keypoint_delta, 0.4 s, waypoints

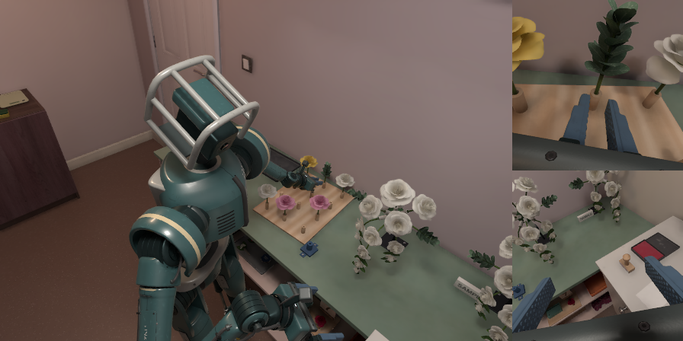R 170 734 418, 81 51 28, 33 0 -94, 110. L 331 1076 1304, 77 42 48, 53 0 -85, 20. Base. Camera 1147, 1 61 79, 100 -2 0

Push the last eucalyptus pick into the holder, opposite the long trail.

L536509523 B500500500
